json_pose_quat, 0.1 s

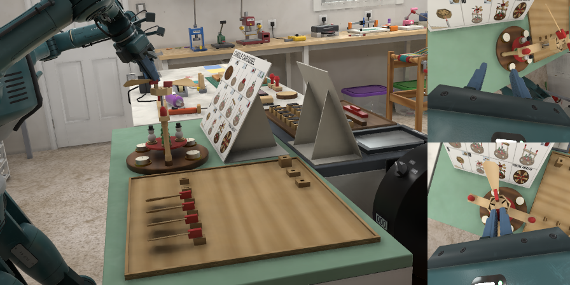R 435 148 253, 44 25 -86, 52 -85 2, 7. L 434 381 213, 25 -51 -82, -44 -82 37, 48. Base. Camera 429 -1167 450, 12 95 -29, 99 -14 -8
{"right": {"position": [0.435, 0.148, 0.253], "rotation": [0.061, -0.929, -0.264, -0.254], "gripper": 0.007}, "left": {"position": [0.434, 0.381, 0.213], "rotation": [0.235, 0.936, -0.191, 0.179], "gripper": 0.048}, "base": [0.000, 0.000, 0.000]}

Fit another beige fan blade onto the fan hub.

{"right": {"position": [0.435, 0.149, 0.247], "rotation": [0.061, -0.929, -0.264, -0.253], "gripper": 0.000}, "left": {"position": [0.433, 0.382, 0.213]}}
